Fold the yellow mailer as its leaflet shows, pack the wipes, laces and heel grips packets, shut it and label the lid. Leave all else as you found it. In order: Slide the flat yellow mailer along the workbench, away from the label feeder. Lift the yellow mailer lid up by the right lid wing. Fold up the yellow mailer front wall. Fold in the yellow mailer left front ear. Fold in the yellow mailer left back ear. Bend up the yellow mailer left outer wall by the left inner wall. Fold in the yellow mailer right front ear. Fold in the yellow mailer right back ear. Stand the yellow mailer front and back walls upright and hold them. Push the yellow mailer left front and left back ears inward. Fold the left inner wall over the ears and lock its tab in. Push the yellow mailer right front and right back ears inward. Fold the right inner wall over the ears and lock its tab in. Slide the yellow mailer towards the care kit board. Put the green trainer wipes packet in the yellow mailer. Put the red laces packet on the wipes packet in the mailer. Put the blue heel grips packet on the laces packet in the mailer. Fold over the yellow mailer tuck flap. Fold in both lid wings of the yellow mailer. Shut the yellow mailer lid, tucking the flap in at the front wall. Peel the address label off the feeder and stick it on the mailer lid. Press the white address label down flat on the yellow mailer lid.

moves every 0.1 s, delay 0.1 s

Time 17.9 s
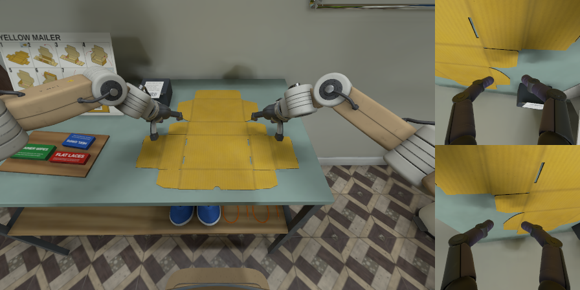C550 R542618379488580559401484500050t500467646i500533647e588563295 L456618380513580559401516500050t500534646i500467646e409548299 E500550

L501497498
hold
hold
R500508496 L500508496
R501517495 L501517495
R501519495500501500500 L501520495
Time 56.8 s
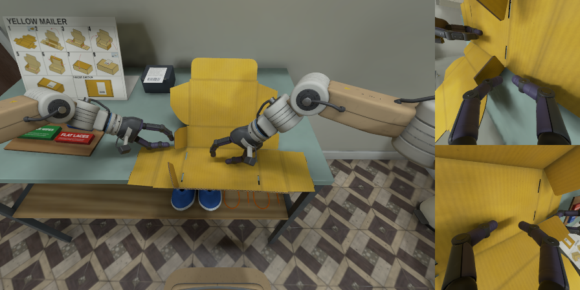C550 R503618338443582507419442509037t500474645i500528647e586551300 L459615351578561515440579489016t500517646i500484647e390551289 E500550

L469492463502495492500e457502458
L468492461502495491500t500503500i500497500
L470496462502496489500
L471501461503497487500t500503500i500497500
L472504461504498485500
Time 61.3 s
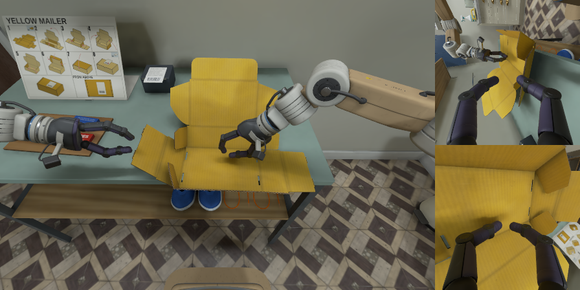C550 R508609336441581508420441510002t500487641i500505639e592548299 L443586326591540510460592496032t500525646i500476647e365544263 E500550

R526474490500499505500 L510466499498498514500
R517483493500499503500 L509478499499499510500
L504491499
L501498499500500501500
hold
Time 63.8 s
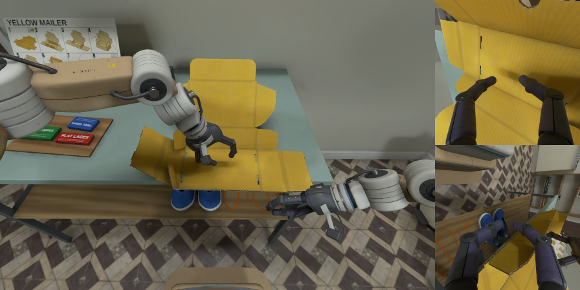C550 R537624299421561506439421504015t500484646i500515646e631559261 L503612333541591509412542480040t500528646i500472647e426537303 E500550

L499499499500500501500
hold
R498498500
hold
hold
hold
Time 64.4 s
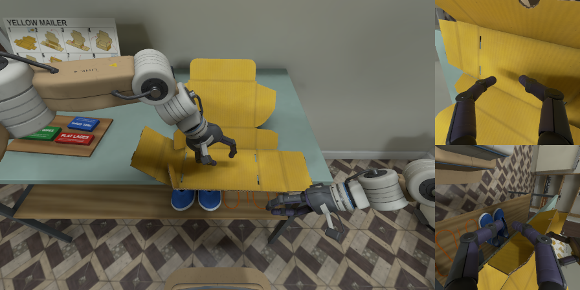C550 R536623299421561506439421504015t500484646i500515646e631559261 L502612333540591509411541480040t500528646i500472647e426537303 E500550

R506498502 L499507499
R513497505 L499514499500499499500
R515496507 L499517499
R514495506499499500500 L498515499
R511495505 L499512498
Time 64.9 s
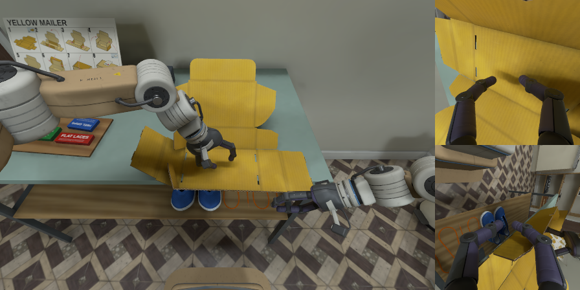C550 R541623301421561506439421504015t500484646i500515646e632558260 L502618333541591509412542479040t500528646i500472647e426540303 E500550

R509495506 L498509498
R506493511 L499508499
R503489518 L501507499500500499500t500505503
R499488522 Lt500508504
R495490523 Lt500510504
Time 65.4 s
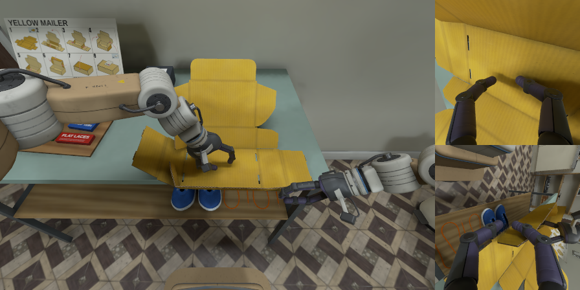C550 R546620308421561505439421504015t500484646i500515646e632556262 L502621334541591510412542479033t500522643i500472647e427542304 E500550

R490492520 Lt500513505
R485492517 Lt500515505
R480493514i500501501 Lt500516505
R477495509i500502501 Lt500517504
R475497504e489503515 Lt500518504
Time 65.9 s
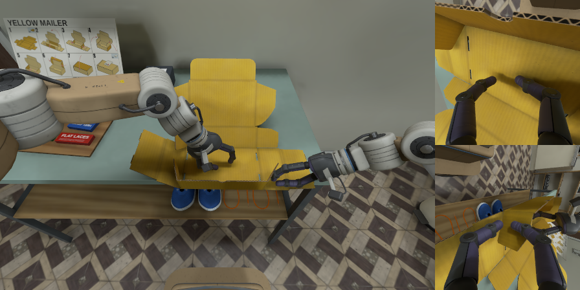C550 R540616318421561505439421504013t500484646i500513646e627557271 L502620333541591510412542479033t500522645i500472647e426542304 E500550

R474498501i500504502 Lt500520504
R474500496i500505502 Lt500521504
R476500493i500505502 Lt500522504
R485500493i500504501 Lt500522504
R496500497 Lt500523503
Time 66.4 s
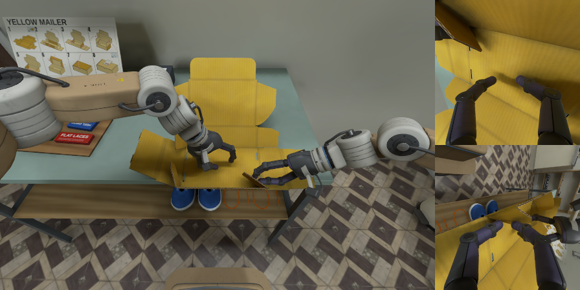C550 R527615318421561505439421504014t500484646i500515647e621559276 L503619333541591510412542479035t500523645i500472647e426542303 E500550

R510498502i500499499 Lt500524503
R521497505 Lt500525503
R527497503i500498499
R528499499
R526501494 Lt500524503
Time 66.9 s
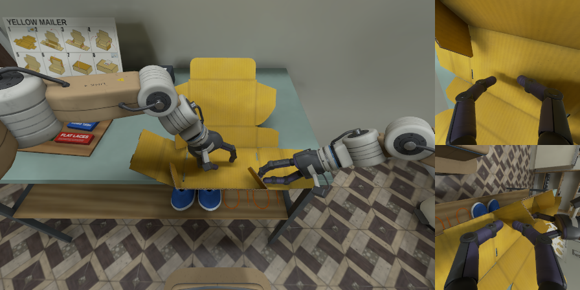C550 R534615319421561505439421504015t500484646i500516647e624557274 L503619333542590510412543479037t500525645i500472647e426542303 E500550

R527502491500501499500
R532497500500506499500
R535491514500510500500
R526489529500511500500 Lt500525503
R515491541500511500500
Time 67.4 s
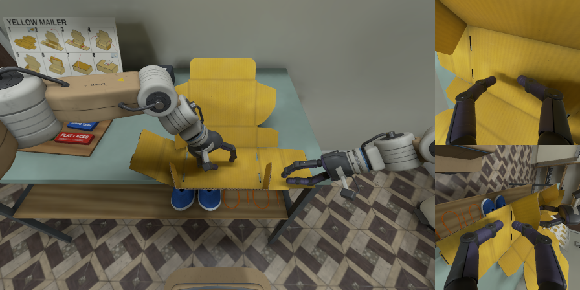C550 R550614320422562511439421509015t500484646i500515647e631553265 L503619334542590510412543479037t500526645i500472647e426542304 E500550

R508493545500511500500
R507493546500511500500e487500520
R507493546501511499500e486497522
R506495545501510499500
R505506543500508499500
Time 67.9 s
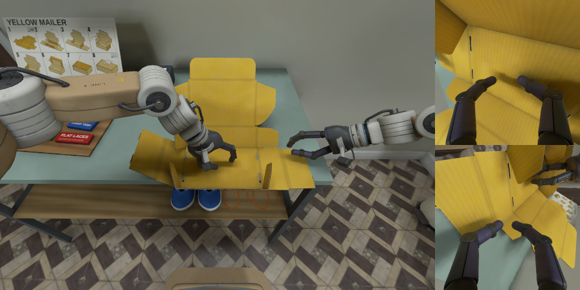C550 R557611344426561526442421521015t500484646i500515647e626553273 L503619333542590510412543479037t500526645i500472647e426542303 E500550

R503518539
R494521533501502499500
R484517528
R475510517
R472503506
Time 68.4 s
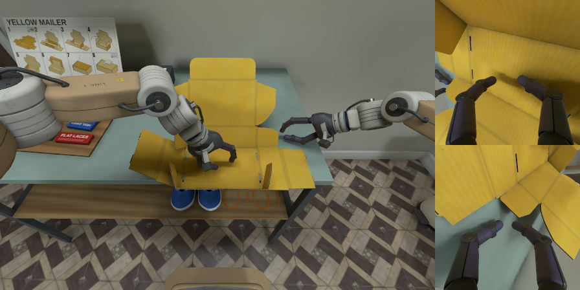C550 R556618364428561531444421525015t500484646i500515647e610555287 L503619333542590510412543479037t500526645i500472647e426542303 E500550

R481499500 Lt500525503
R492499498500501500500
hold
Lt500526503
R499498498
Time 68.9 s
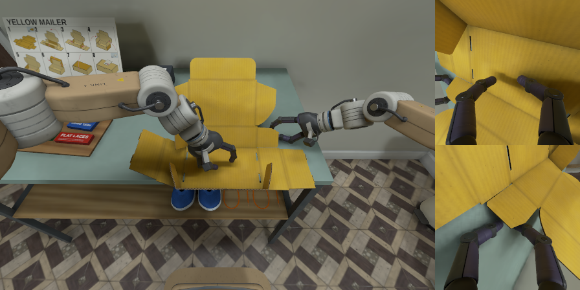C550 R548620365428562532444421525015t500484646i500515647e607557289 L503619333542590510412543479037t500526645i500472647e426542303 E500550

R497498490500499500500
R495496482500498500500
R495493478500496500500
R495493477500494500500
R493492479500492500500i500498500
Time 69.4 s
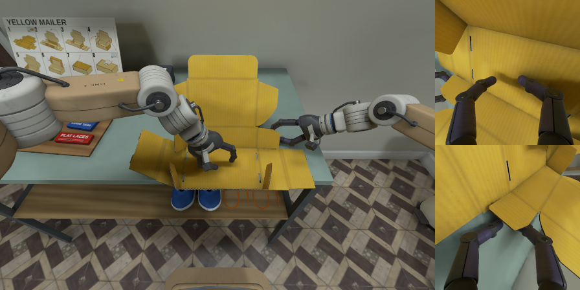C550 R547618360427562530443421524016t500484646i500516647e611557286 L503619333542590510412543479037t500526645i500472647e426542303 E500550

R490493480500490500500
R486493483500488500500
R482493488500488500500
R479493493500489500500
R477495496500491500500i500502501
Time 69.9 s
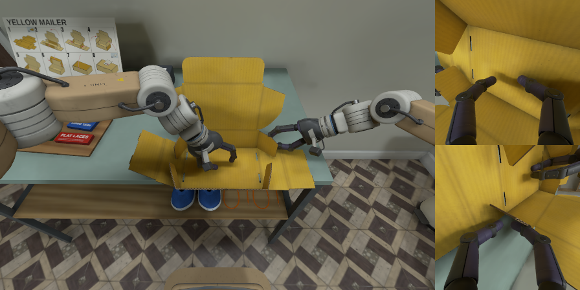C550 R542615351423561517440421513012t500484646i500513646e612555287 L503619333542590510412543479037t500526645i500472647e426542303 E500550

R476497499500494499500i500504501
R476499501i500505501
R477500504i500506501
R479502506i500506502
R487502504
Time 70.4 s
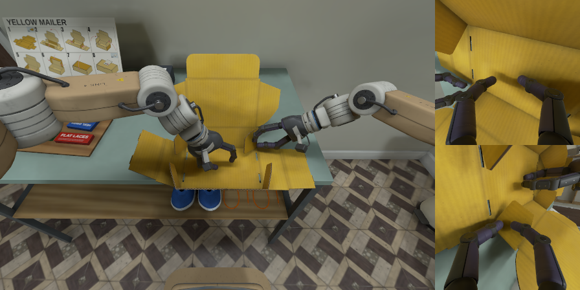C550 R530614351422562509439421508013t500484646i500513646e603554293 L503619333542590510412543479037t500526645i500472647e426542303 E500550

R497500500
R510497495i500499500
R520495492i500498499
R526496493500502500500
R527499497500504500500i500498499
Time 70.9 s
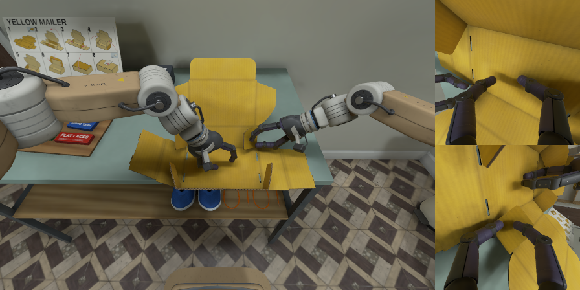C550 R532614350422562510438422508016t500484646i500517647e604554292 L503619333542590510412543479037t500526645i500472647e427542303 E500550

R526502501500508500500
R525503502499511501500t500499500i500501500e518503486
R521498495491512505500i500501500e516501487
R518493486483512508500t500498500i500502500
R515489482479512510500
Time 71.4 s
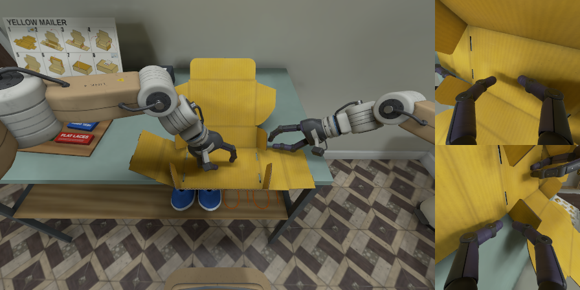C550 R546615350423561519443421522016t500484646i500516647e614555285 L503619333542590510412543479037t500526645i500472647e426542303 E500550

R514489481478512510500t500498500i500502500
R512490484478511510500i500502500
R508492487478510509500t500498500i500503500
R503494490477509508500i500502500
R499496491476509507500t500498500i500502500
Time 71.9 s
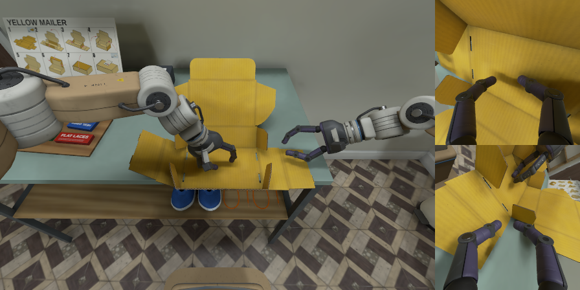C550 R553610342416553513466430563021t500481646i500518647e620556278 L503619333542590510412543479037t500526645i500472647e426542303 E500550

R498496492476509507500
R498496493476509507500t500498500i500502500 Lt500525503
R498496493476509507500
R498496492477508506500t500498500i500502500
R498496492478508506500
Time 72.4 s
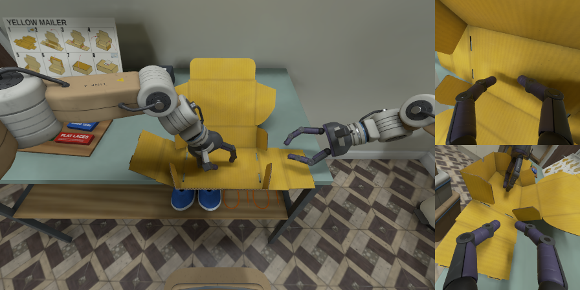C550 R553609338411546506487463592026t500479646i500521647e618558280 L503619333542590510412543479037t500526645i500472647e426542303 E500550

R498497493479508506500t500498500i500502500
R498497493481507505500t500499500i500501500
R498497494485506504500
R499497496491503503500
R499498498497501501500
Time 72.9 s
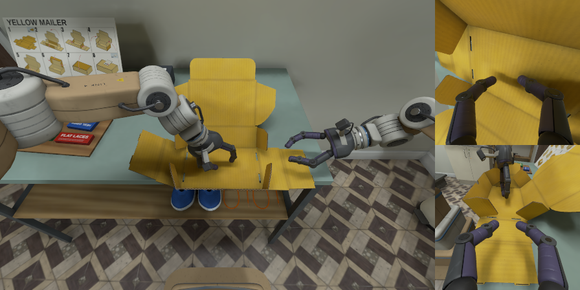C550 R553607335408538503502497600030t500477646i500523647e617561280 L503619333542590510412543479037t500526645i500472647e426542303 E500550

hold
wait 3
R499498498
hold
R498499498
R498499498
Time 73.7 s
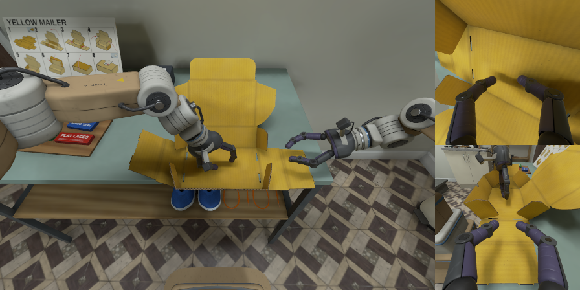C550 R553607335407538503503500600030t500477646i500523647e617561280 L503619333542590510412543479037t500526645i500472647e426542303 E500550

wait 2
Rt500496501i500504501
Rt500476503i500524503
Rt500448497i500553497
Rt500437486i500568485
Rt500446478i500559479
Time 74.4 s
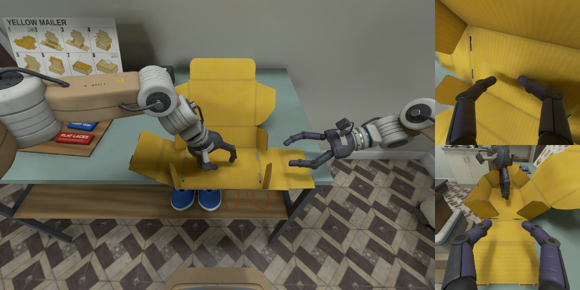C550 R553607335407538503503500600073t500454649i500544650e617561280 L503619333542590510412543479037t500526645i500472647e426542303 E500550

Rt500468481
Ri500515489
Rt500491493
hold
Rt500499498i500501499
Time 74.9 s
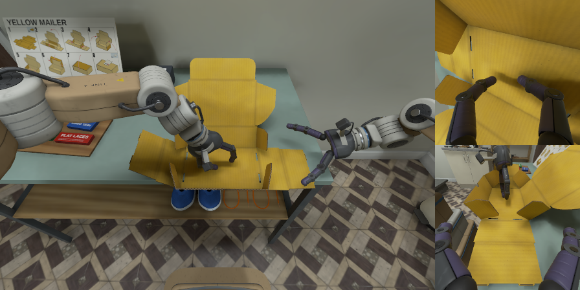C550 R553607335407538503503500600126t500400629i500601629e617561280 L503619333542590510412543479037t500526645i500472647e426542303 E500550

R495502500500499500500
R487511502500498499500
R481518504500497498500
R480520506500497498500 Lt500524503
R479519506500496498500
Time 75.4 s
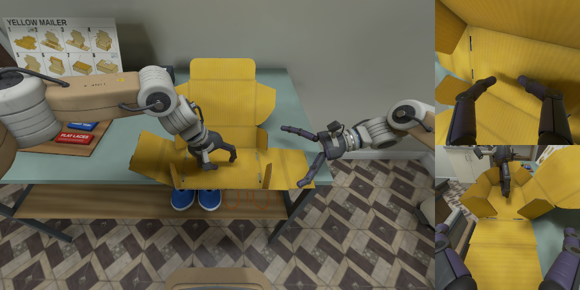C550 R548612336408538500500500600126t500399627i500601629e612562284 L503619333542590510412543479037t500526645i500472647e426542303 E500550

R478517505501496498500e471499519
R476515503501496498500
R476510501500496498500
R476506500500495499500
R478504499500496499500
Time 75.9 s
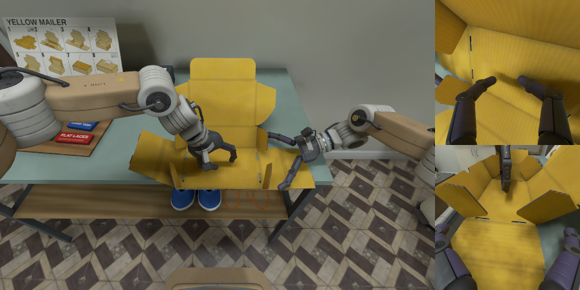C550 R537621338409540493492500600126t500399627i500601629e596561293 L503619333542590510412543479037t500526645i500472647e426542303 E500550

R483503496500497500500
R491501491501499500500
R496499486502500500500
R499497483502500500500
R497496485502502501500
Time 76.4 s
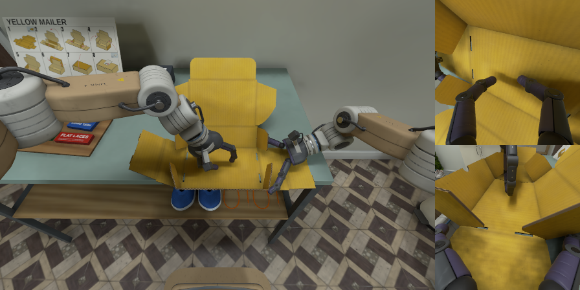C550 R530623336409541489488499599126t500399627i500602629e594563293 L503619333542590510412543479037t500526645i500472647e427542303 E500550

R493496490502505503500
R491496494502508505500
R491496497502509505500
R493494499501507507500
R496491501500503510500
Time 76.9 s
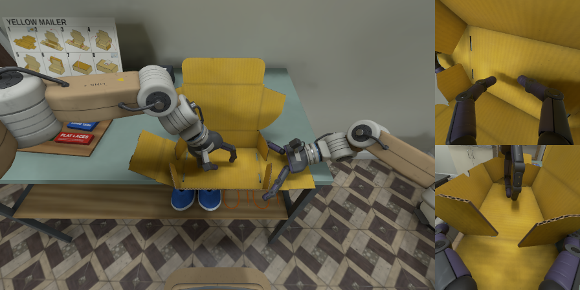C550 R527622332407536500498496600126t500399627i500603628e604574282 L503619333542590510412543479037t500526645i500472647e426542303 E500550

R498491502499500510500t500502501i500497502
R499494501499500507500t500504503i500493505
R500496500
R500497499500500502500t500505504i500494505
R501497499i500494504
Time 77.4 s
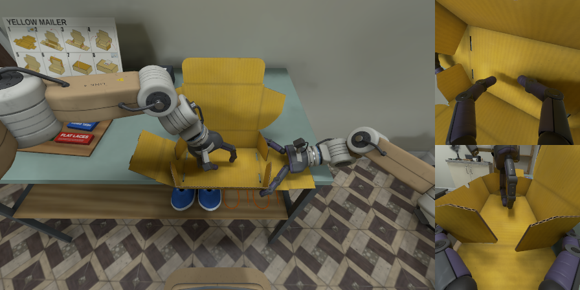C550 R527619334403524502502497600126t500401628i500599631e603575281 L503619333542590510412543479037t500526645i500472647e426542303 E500550

R501497499t500504503
R501497499500500501500
R501497499t500503502i500495503
Rt500503503i500494504
R501497499500500500500t500504503i500493505
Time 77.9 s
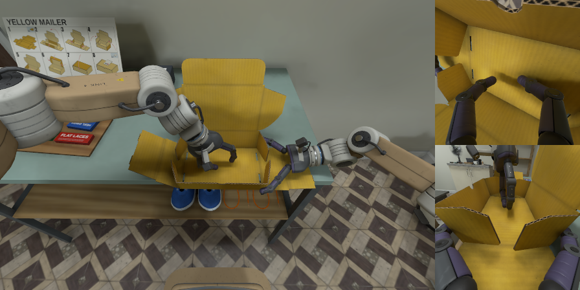C550 R528618334402521502502498600126t500405631i500595633e603575282 L503619333542590510412543479037t500526645i500472647e426542303 E500550

R501497499500500501500t500505503i500491505
R500498499t500506503i500490505
Rt500506503i500490505 Lt500524502
Rt500509506i500487506
Rt500509506i500487506
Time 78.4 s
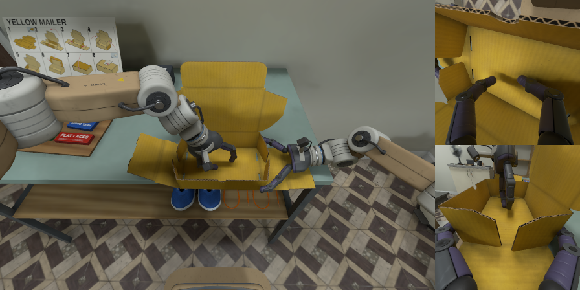C550 R529618334402520502502498600126t500409634i500590636e603574282 L503619333542590510412543479037t500526645i500472647e426542303 E500550

Rt500509506i500486507 Lt500524503
Rt500509505i500485506
Rt500509505i500484507
Rt500510505i500483507
Rt500510505i500483507
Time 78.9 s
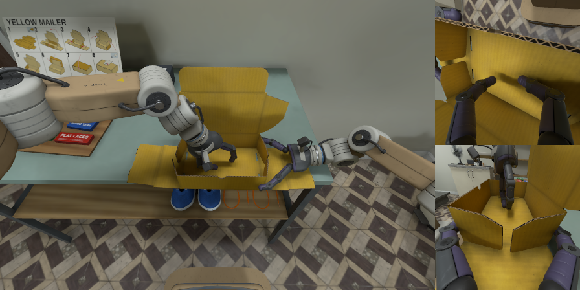C550 R529618334402520502501498600126t500414638i500584639e602574283 L503619333542590510412543479038t500527644i500472647e426542303 E500550

Ri500485506 Lt500523504
Rt500506503i500489505
Rt500503502i500492504
Rt500501501i500495503
Rt500500501i500497502
Rt500499499i500498501
Rt500498499i500499501
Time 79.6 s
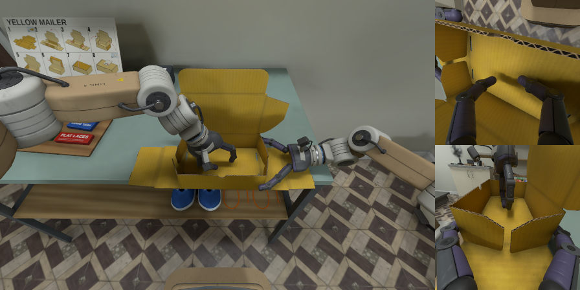C550 R529618334402520502502498600126t500413638i500585639e603574283 L503619333542590510412543479037t500526645i500472647e426542303 E500550

Ri500500501
Ri500500501 L497497497t500506502i500504499
Ri500499501 L499476498500499500500t500498501i500509498e501484502
Rt500501500i500499500 L499458499t500489497i500516495e496472500
Rt500501500i500500499 L495449498501499497500t500479494i500523492
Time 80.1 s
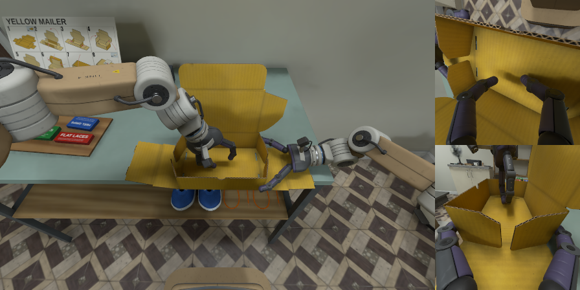C550 R529618334402520502502498600126t500410636i500588638e603574282 L503613333541591510412542479035t500529646i500477646e426539303 E500550

L487450498501500496500t500487496i500515495
Ri500499501 L478452497501501494500t500506502i500489504
Rt500503502i500494503 L469459498501502492500t500510504i500483506
Rt500507504i500488506 L460469498501503489500
Rt500510506i500483508 L453477499502503487500i500494502
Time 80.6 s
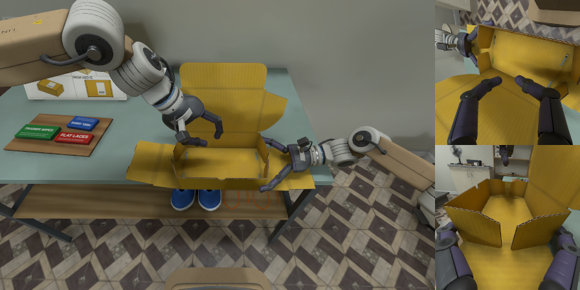C550 R529618334402520502502498600126t500410636i500588637e603574282 L493589332551585512417552481026t500523645i500480646e411527301 E500550

Rt500509505i500486507 L448483499503503485500
Rt500507504i500489505 L447486500503504484500
Rt500504502i500494503 L447488500502504484500e450512463
Rt500502501i500497501 L447494502502504484500
Rt500501501i500499501 L449505505502504484500
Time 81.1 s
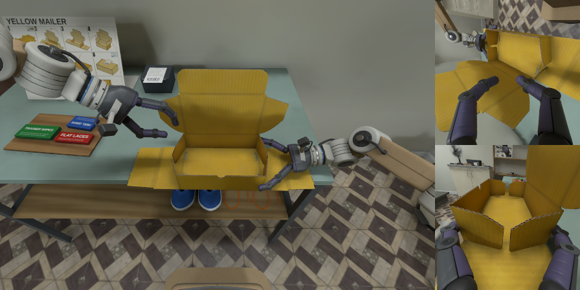C550 R529618334402520502502498600126t500414638i500583640e604574282 L467580333572568512433574488030t500524646i500477647e381533284 E500550

Rt500500501i500500501 L450512507502504484500
Rt500499500i500501500 L454513506502504486500
L457513506502503487500
Ri500499500 L461512505501502488500
Rt500501500i500499500 L473508503501502491500
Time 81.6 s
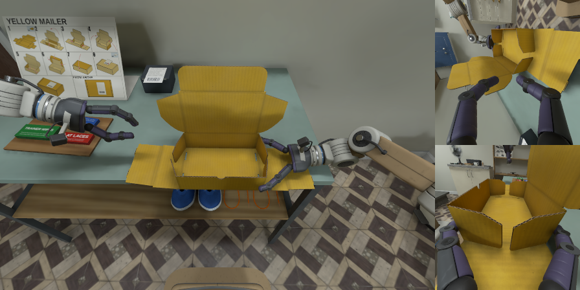C550 R529618334402521502502498600126t500411637i500586639e604574282 L442586337589546509455589495030t500524646i500477647e370541272 E500550

Ri500499500 L488503501
Ri500499500
Ri500500501
hold
Rt500501501i500499501
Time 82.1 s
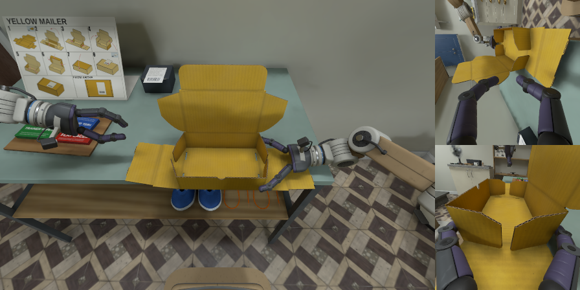C550 R529618334402521502502498600126t500411636i500588638e604574282 L437588337591540508460592496030t500524646i500477647e370542273 E500550

hold
L501499499498499500500
L506502498489494501500
L510506497479489502500
L512507497475486503500
